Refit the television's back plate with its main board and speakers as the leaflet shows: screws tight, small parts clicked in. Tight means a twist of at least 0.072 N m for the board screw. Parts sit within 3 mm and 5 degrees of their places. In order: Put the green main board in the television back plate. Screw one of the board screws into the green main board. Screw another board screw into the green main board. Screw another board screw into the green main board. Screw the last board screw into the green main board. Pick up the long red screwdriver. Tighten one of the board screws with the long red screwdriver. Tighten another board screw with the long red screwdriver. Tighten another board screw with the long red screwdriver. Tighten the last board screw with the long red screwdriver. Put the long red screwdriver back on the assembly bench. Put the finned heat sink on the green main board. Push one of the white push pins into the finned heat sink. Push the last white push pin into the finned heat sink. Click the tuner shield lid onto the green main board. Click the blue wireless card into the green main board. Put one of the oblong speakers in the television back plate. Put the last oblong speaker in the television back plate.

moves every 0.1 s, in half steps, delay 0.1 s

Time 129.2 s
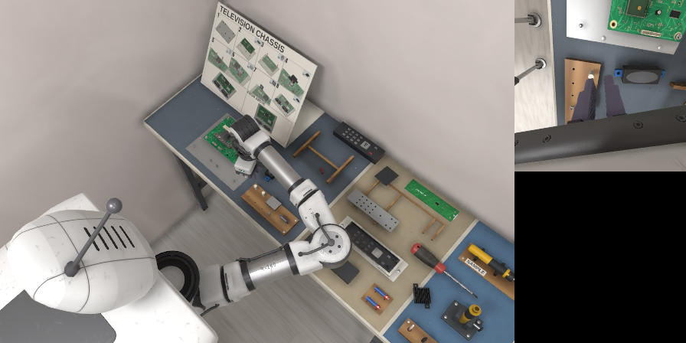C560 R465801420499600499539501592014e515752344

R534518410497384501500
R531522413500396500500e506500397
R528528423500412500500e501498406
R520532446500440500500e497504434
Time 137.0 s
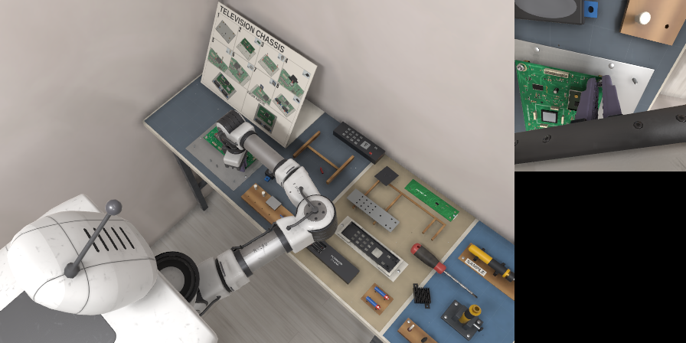C560 R454814434500600498458498409008e508750363

hold
hold
R499502502500500500510
R501502503500500500504
hold
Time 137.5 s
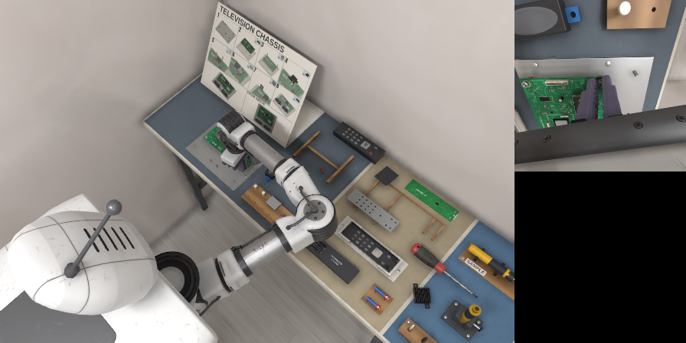C560 R454814434500600498445498416008e507750363

hold
R498494499
R499480497
R501478498502472501500
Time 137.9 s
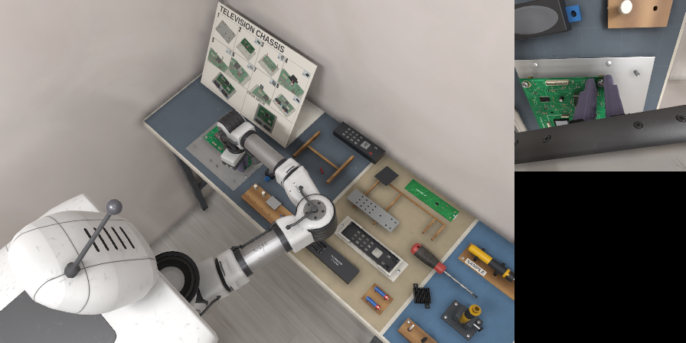C560 R454814434500600498445498416012e507750363

R500486500502426501500e502510497
R500498500500388500500
R500500500500374500500
R500498500500370500500
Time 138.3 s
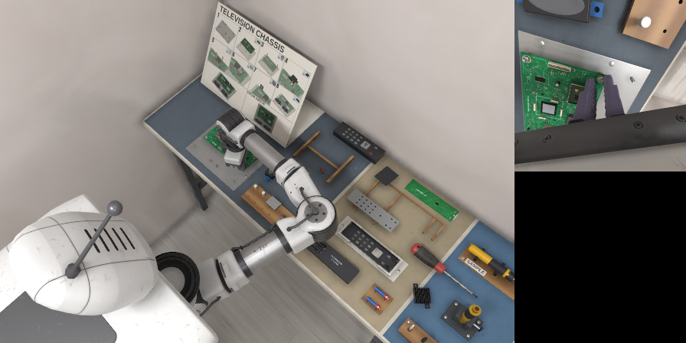C560 R454812434500600499484499401012e508751362

R501500498500370500500
R500502500500370500500
R500502500500372500500e503520499
R500500500500372500500
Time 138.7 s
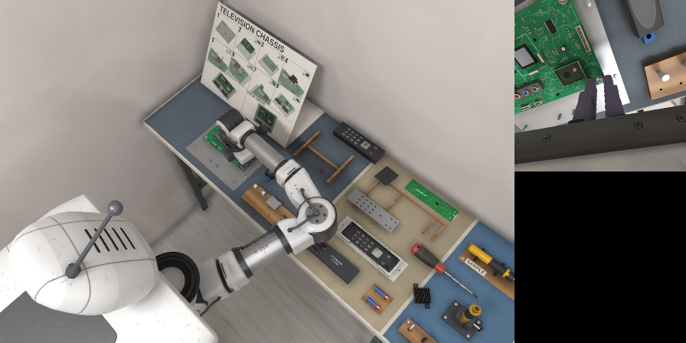C560 R455811434500600499567499426012e508752362

R500500500500370500500
R500500500500370500500
R500500500499370502500
R500500500499370502500e499512502
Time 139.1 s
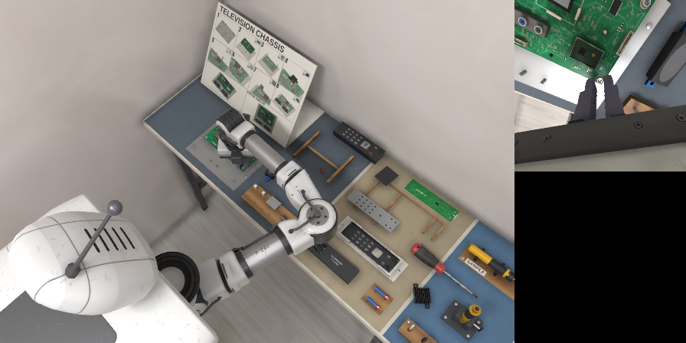C560 R455811434500600499600500505012e508755362

R500500500500370500500
R500500500500372500500
R500498500500372500500
R500500500500372500500
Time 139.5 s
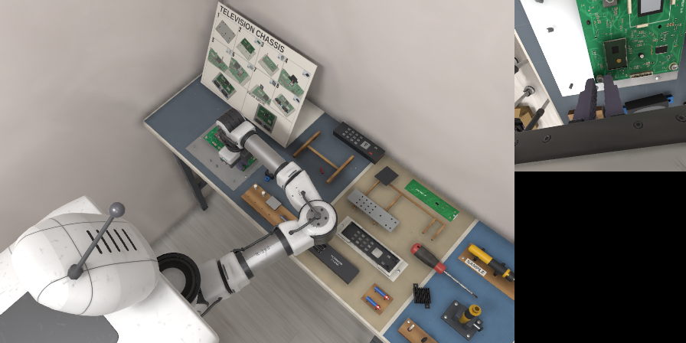C560 R455811434500600499559501581012e508757363

R500500500500370500500
R500500500499370502500
R500500500499370502500
R500502500499372502500e502514501
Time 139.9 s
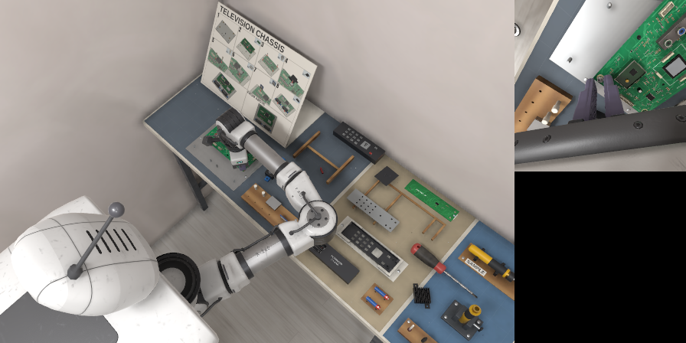C560 R455811434500600499474501597012e508758363

R500500500500372500500
R500500500500370500500
R501504498500370500500e500512500
R500500500500370500500
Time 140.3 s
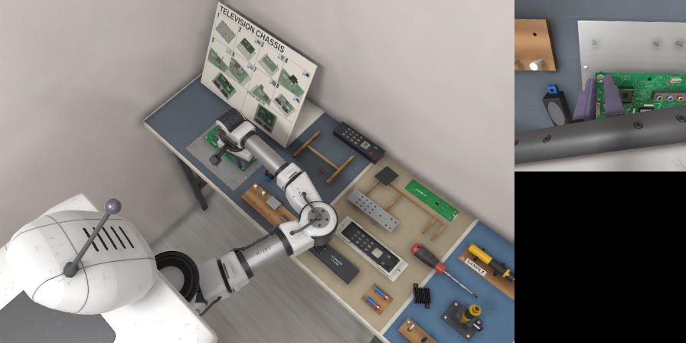C560 R454811434500600499409500541012e508759363

R500500500500370500500
R500504500500398500500
R500516500500444500500
R500520500
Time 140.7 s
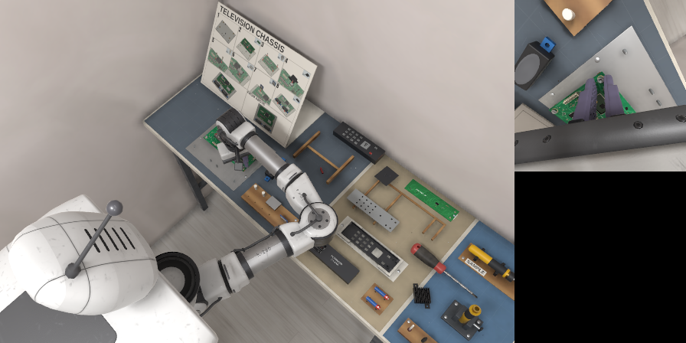C560 R455812434500600499408499460012e508761363

hold
hold
hold
R500500500500500500488
hold
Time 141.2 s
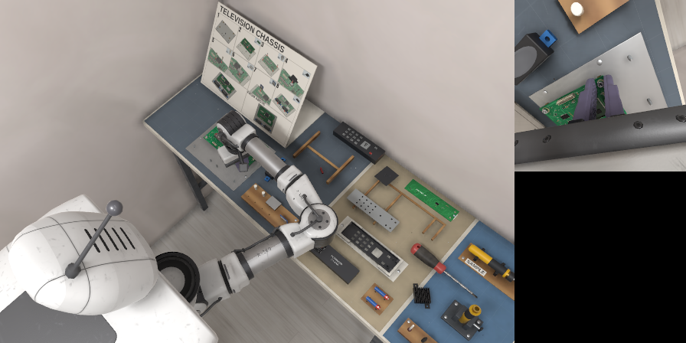C560 R455814434500600499412499453012e508762363

hold
hold
R500500500500510500500
R500500500500550500500
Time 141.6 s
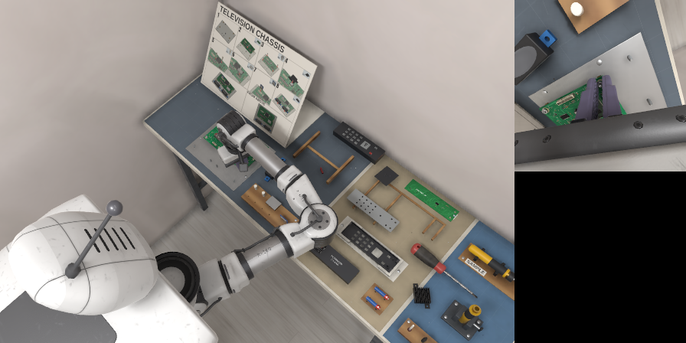C560 R455814434500600499412499453008e508762363

R500500500500596500500
R500500500500622500500e500502500
R500500500500628500500
R500500500500628500500
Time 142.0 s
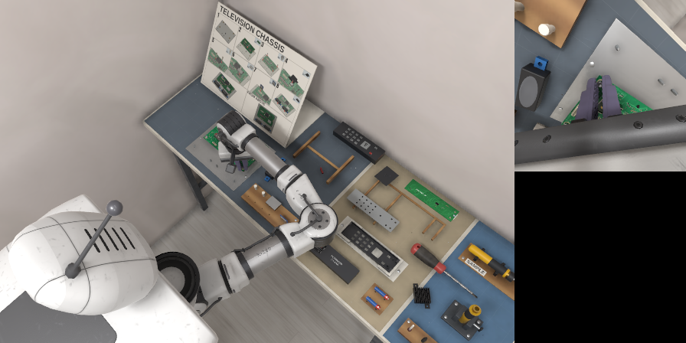C560 R454814434500600499400500505008e508762363

R500500500500630500500
R502500501500630500500e500500500
R502500501500630500500
R502500501501630498500
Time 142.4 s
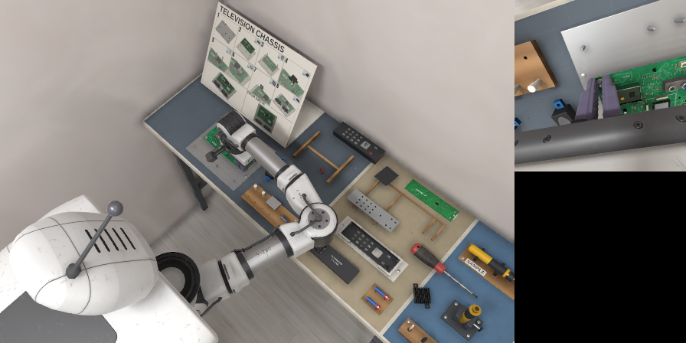C560 R454814434499600498440501580008e508761363

R502500501501630498500
R503500499501630498500e503500499
R501500498500628500500
R501500498500628500500
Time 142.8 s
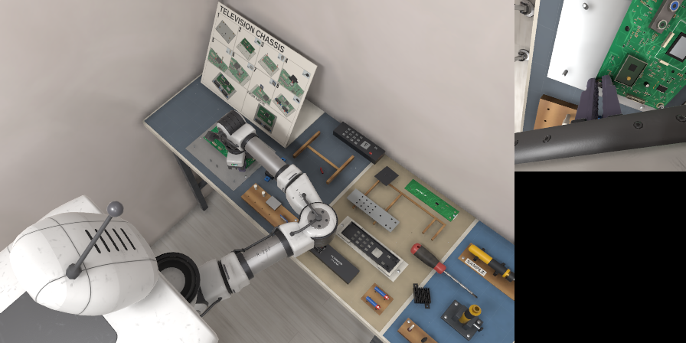C560 R454814434500600499525501597008e508761363

R501500498498630499500
R501500498498630499500
R501500498498630499500e501502503
R501500498498630499500
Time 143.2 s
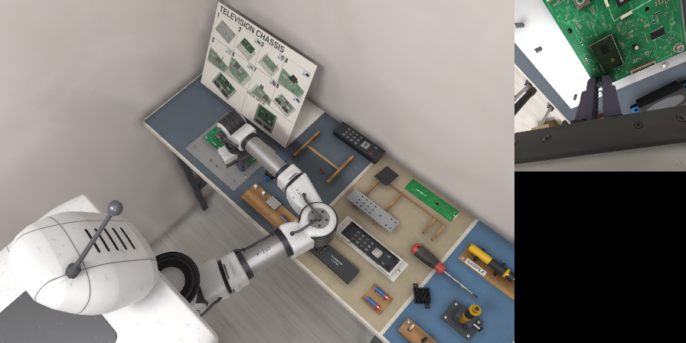C560 R454814434499600499591501542008e508760363

R501500498498630499500
R501502498500628500500
R501502498501628498500
R501502498499628497500
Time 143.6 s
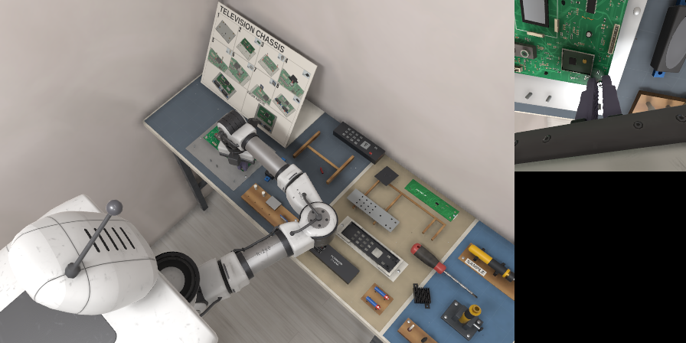C560 R455814434499600499594500466008e508760362

R501502498498630499500
R500502500498630499500e498498503
R500502500500630500500
R500502500500628500500
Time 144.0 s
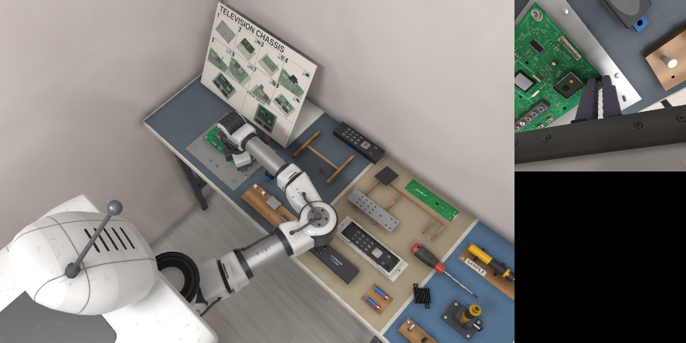C560 R455814434500600499522499402008e508758362

R500502500500622500500e499494502
R500502500500580500500
R500502500500534500500
hold
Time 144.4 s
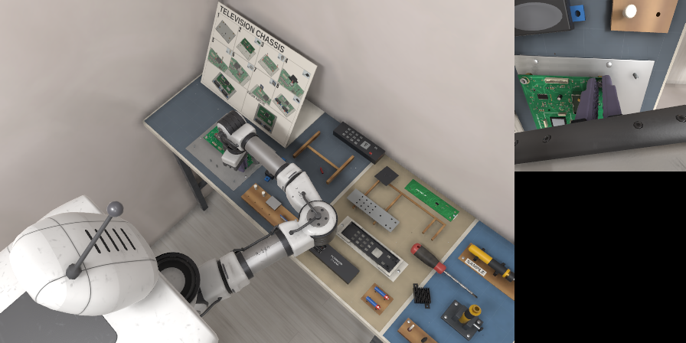C560 R455814434500600499448499415008e508757362

hold
R500502500500500500510
R500502500500500500504
hold
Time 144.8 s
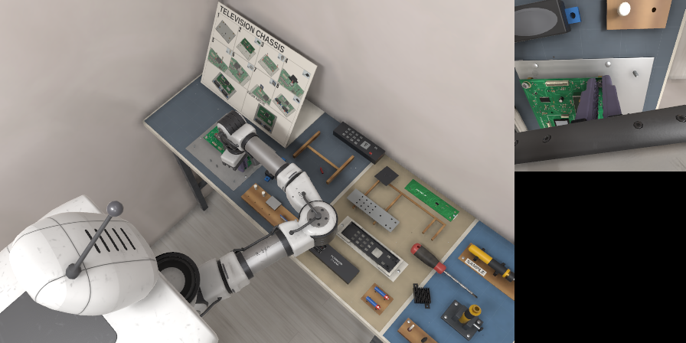C560 R455814434500600499445499417008e508757362

hold
hold
hold
R500496500
R500488500
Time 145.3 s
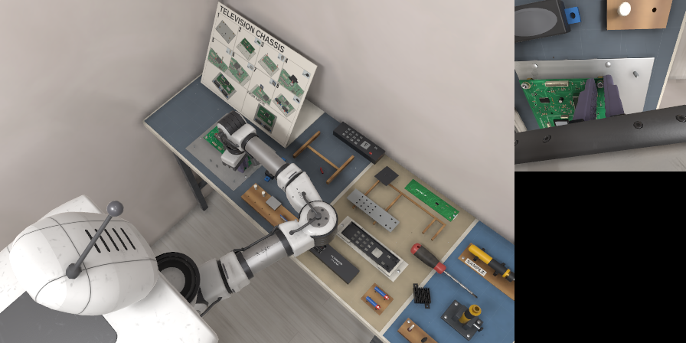C560 R455815434500600499445499416012e508758362

R500480500500490500500
R499482502500450500500
R499492502500404500500
R500500500500378500500e498510503
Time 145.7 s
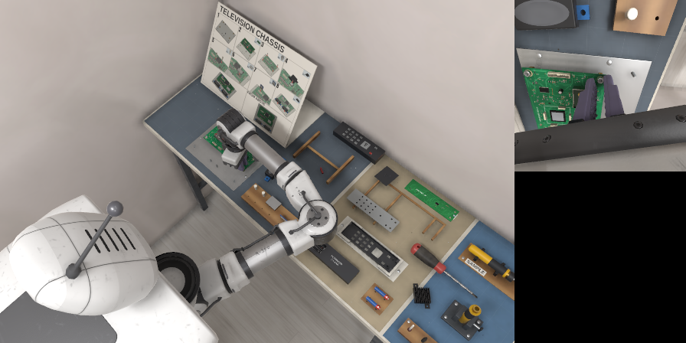C560 R455812434500600499464499407012e508756362

R500500500500372500500
R500500500500370500500
R500498500500370500500
R500502500500372500500
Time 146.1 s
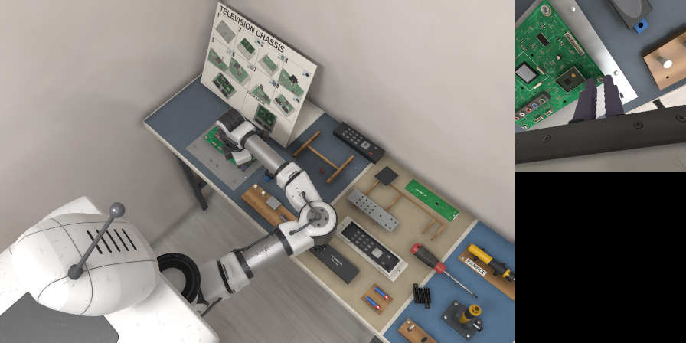C560 R455812434500600499539499408012e508758363

R500500500500372500500
R500500500500370500500e502512501
R500500500499370502500
R500502500499370502500
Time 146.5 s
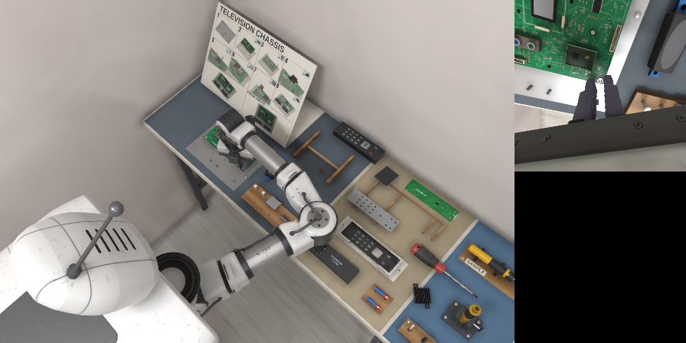C560 R454811434500600499599500483012e508759363

R501504498500370500500
R500500500500370500500e500508500
R500498500500372500500
R500500500500372500500
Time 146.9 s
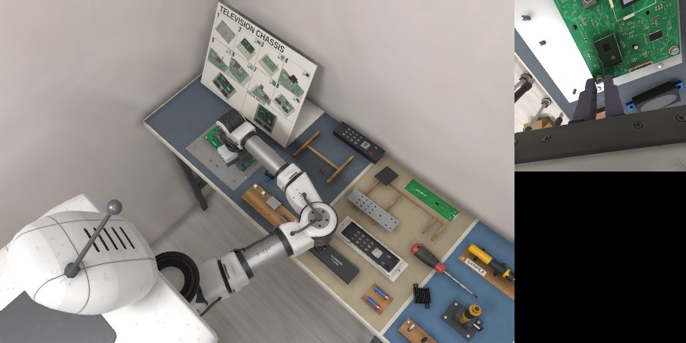C560 R454812434500600499575501566012e508760363

R500498500500372500500
R500500500499370502500e500508500
R500500500499370502500
R500500500499370502500
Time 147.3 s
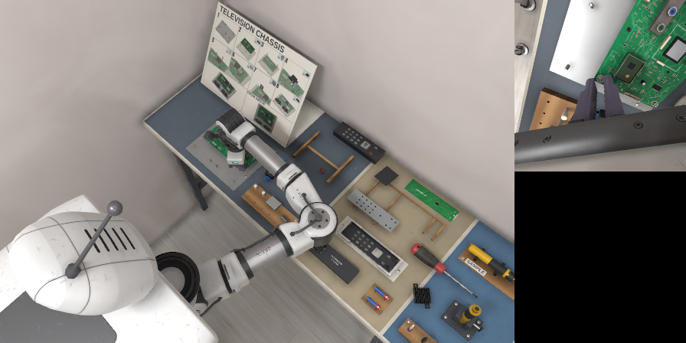C560 R455812434500600499508501600012e508761363

R500498500500370500500
R500500500500370500500
R500502500500372500500e501508498
R500500500500372500500
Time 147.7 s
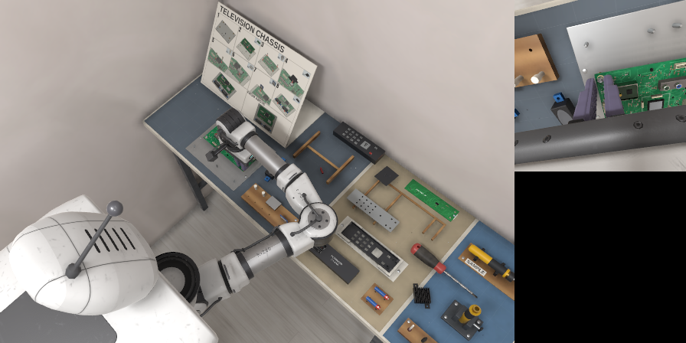C560 R455812434500600498427501568012e508761363

R500500500500370500500
R500498500500370500500
R500502500499378502500
R500512500499420502500
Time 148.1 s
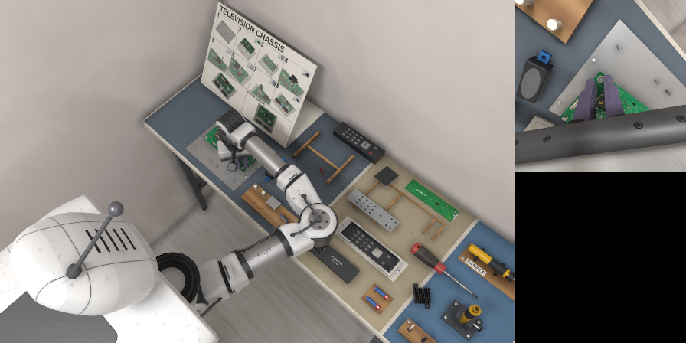C560 R455812434500600499403500476012e508762363

R500520500500466500500
R500516500
hold
hold
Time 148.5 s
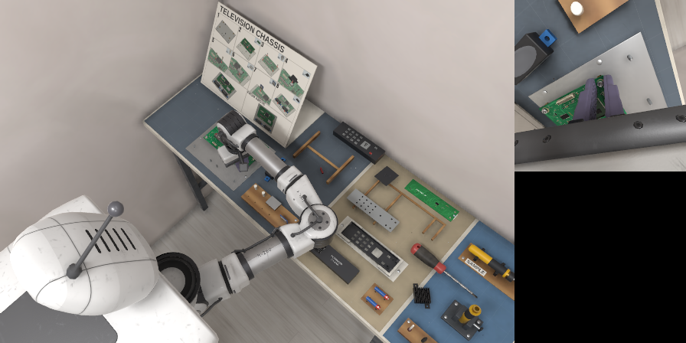C560 R455814434500600499412499453012e508763363

hold
R500500500500500500488
hold
hold
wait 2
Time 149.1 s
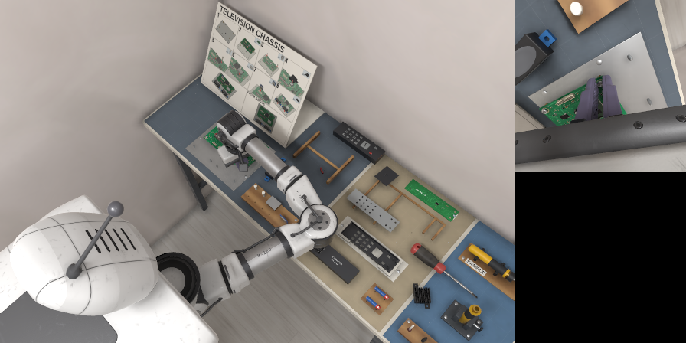C560 R454814434500600499412499453008e508763363

hold
R500500500500528500500e500506500
R500500500500574500500
R500500500500612500500
R500500500500626500500e501500498
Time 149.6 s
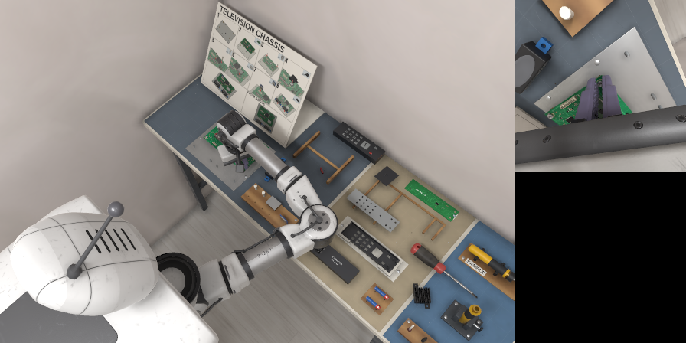C560 R454814434500600499404499473008e508764363

R500502500500630500500
R500502500500630500500e500506500
R500502500500630500500
R500502500500628500500
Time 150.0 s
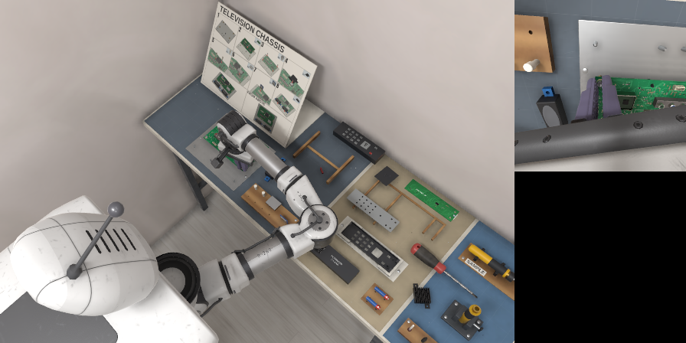C560 R454814434499600499418500557008e508764363

R500502500500628500500e497502501
R500502500498630499500
R500502500498630499500
R500502500500630500500
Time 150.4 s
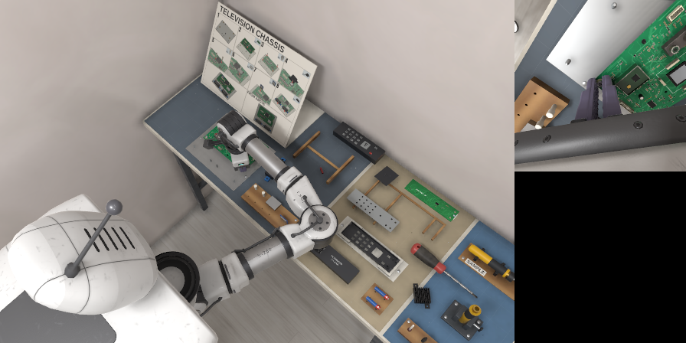C560 R454814434499600499492501600008e508764363

R500502500501628498500
R500502500501628498500e499506502
R500502500500630500500
R500502500500630500500
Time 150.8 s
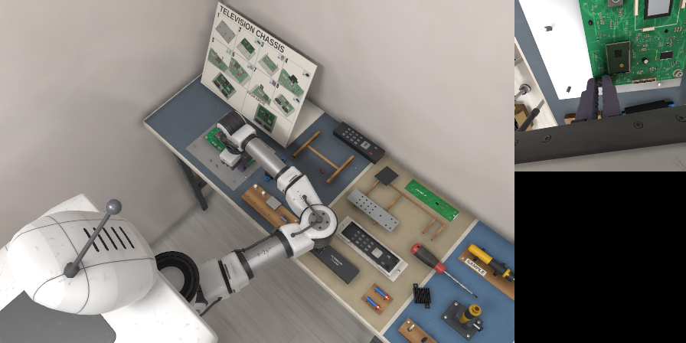C560 R454814434500600499572501569008e508764363

R500502500500630500500
R500502500500628500500
R500502500500630500500
R500502500498630499500e498506503
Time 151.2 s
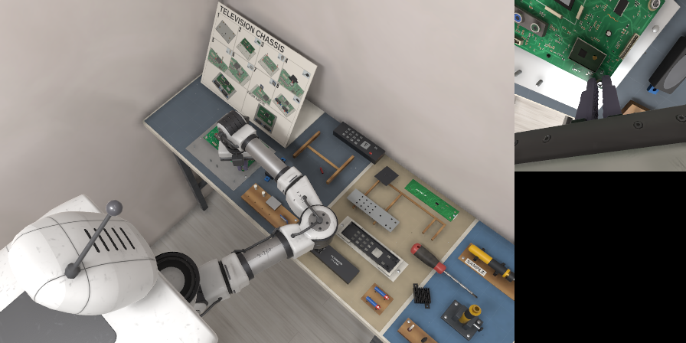C560 R454814434499600499599500488008e508764363

R500502500498630499500
R500502500500628500500
R500502500501628498500
R500502500500630500500
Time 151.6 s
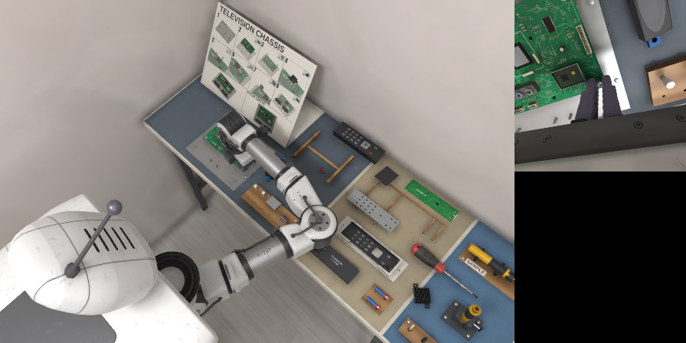C560 R454814434500600498562499421008e508765363

R500502500500630500500
R500502500500630500500
R500502500500602500500e500504500
R500502500500556500500
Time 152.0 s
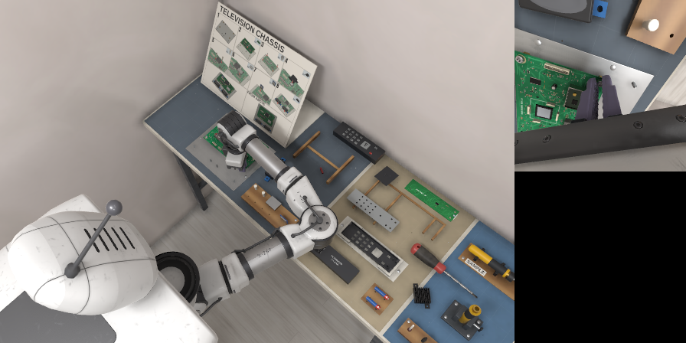C560 R454814434500600499467499406008e508764363

hold
hold
hold
R500502500500498500510
R500502500500498500504
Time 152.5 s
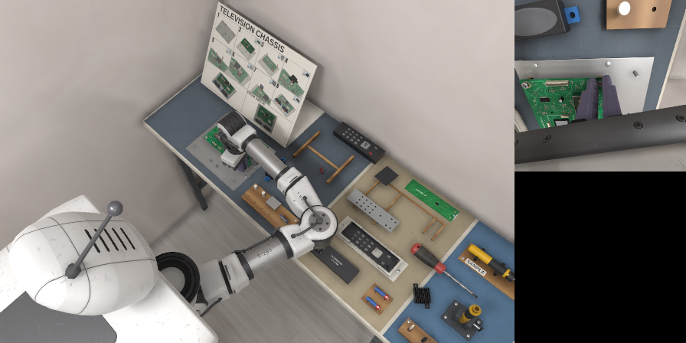C560 R454814434500600499445499417008e508765363

hold
hold
R500494500
R500484500
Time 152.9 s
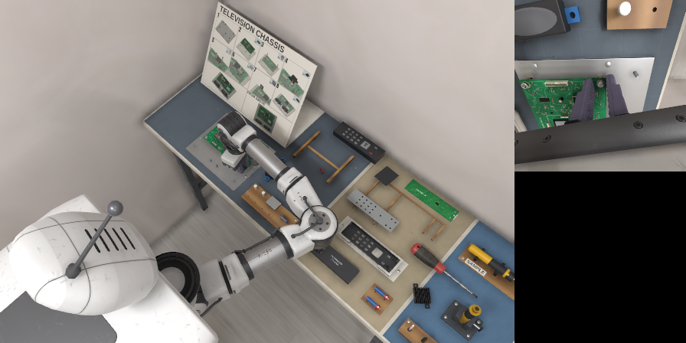C560 R454815434500600499445499416012e508765363

R500480500500474500500
R500486500500426500500
R500496500500388500500e499502502
R500500500500372500500
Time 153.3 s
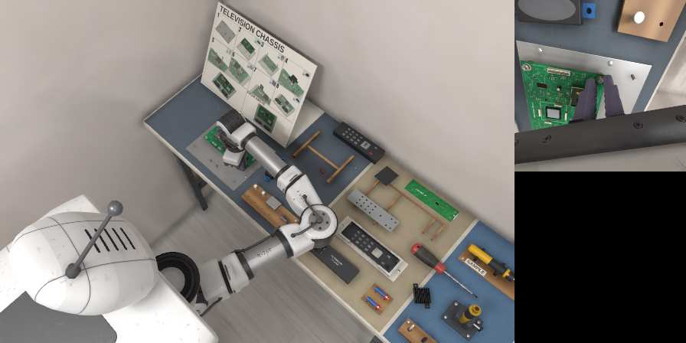C560 R454812434500600499464499407012e508763363

R500500500500370500500
R500500500500370500500
R500500500500372500500e500502500
R500502500500372500500
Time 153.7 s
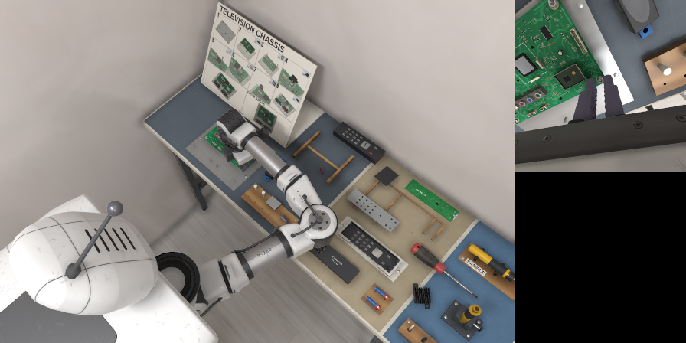C560 R454812434500600499558499419012e508763363

R500500500500370500500
R500500500500370500500e500504500
R500500500500370500500
R500500500500372500500
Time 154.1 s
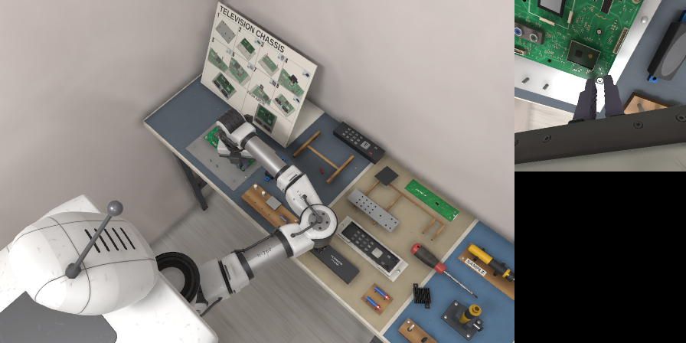C560 R454812434500600499600500494012e508764363

R500500500500372500500
R500500500500370500500e500506500
R500500500499370502500
R500500500499370502500
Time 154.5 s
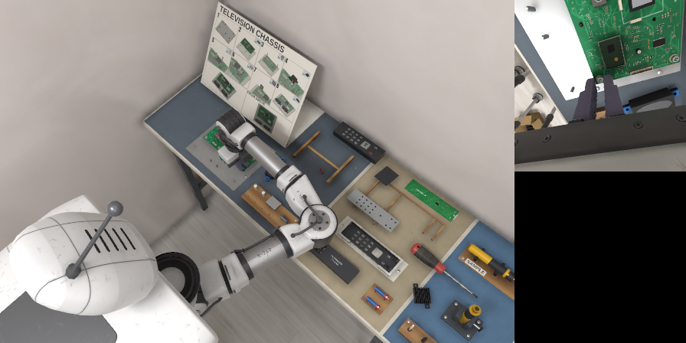C560 R455812434500600499575501566012e508764363

R500498500500372500500
R500500500500370500500
R500500500500370500500
R499502502500370500500e500504500
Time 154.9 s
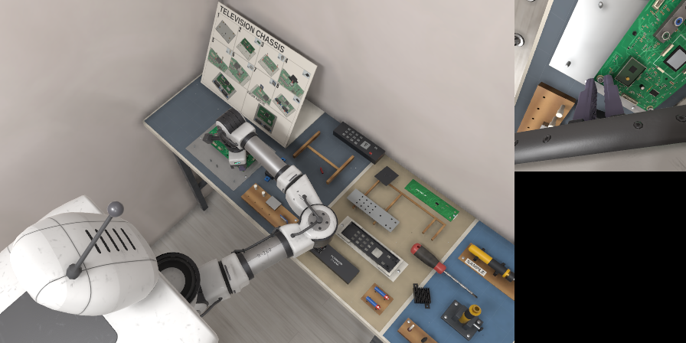C560 R454812434500600499485501599012e508764363

R500500500500372500500
R500500500499372502500
R500500500499370502500e501502498
R500500500500370500500
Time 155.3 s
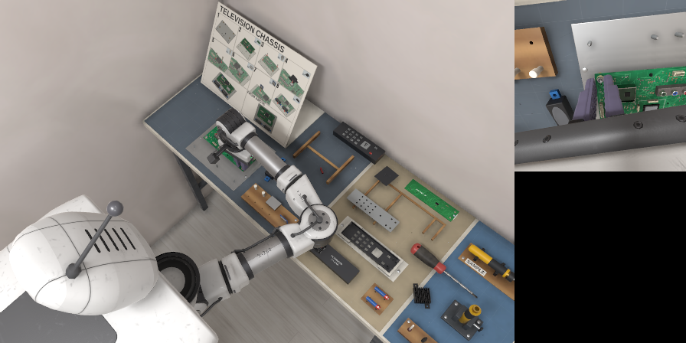C560 R454812434499600499414500551012e508764363

R500500500500370500500
R500500500500372500500e500504500
R500506500500398500500
R500516500500444500500
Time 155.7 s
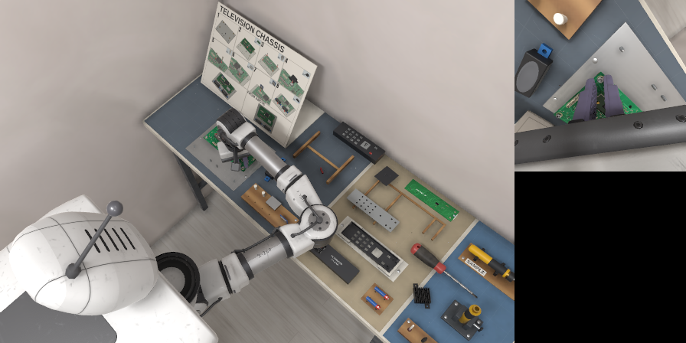C560 R454812434500600499406499466012e508764363

R500518500
R500512500
hold
hold
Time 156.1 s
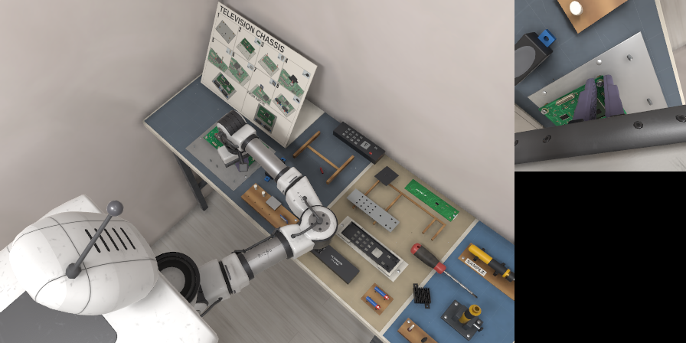C560 R454814434500600499412499453012e508766363

R500500500500500500488
hold
hold
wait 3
R500498500500508500500
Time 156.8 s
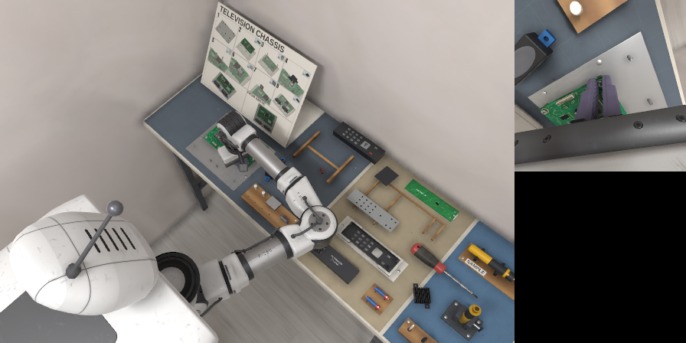C560 R454815434500600499412499453008e508766363

R500498500500550500500
R500498500500596500500
R500500500500622500500e501502498
R500500500500628500500
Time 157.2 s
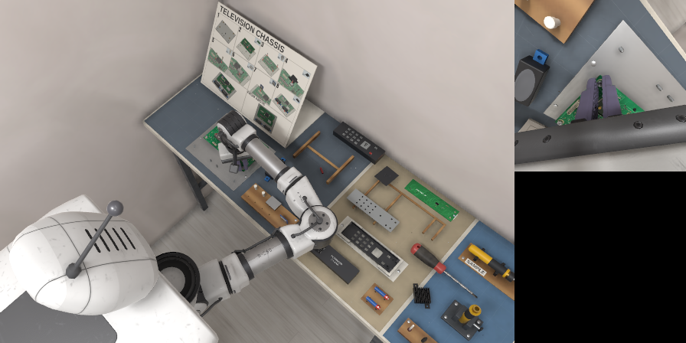C560 R454815434500600499400499494008e508766363

R500500500500630500500e500508500
R500500500500630500500
R500500500501628498500
R500500500501628498500e500502500
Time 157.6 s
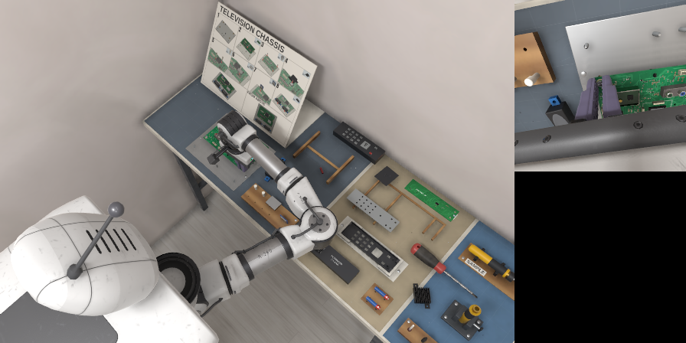C560 R454815434499600499432501573008e508767363

R500500500500630500500
R500500500500630500500
R500500500500630500500e497506501
R500500500500630500500
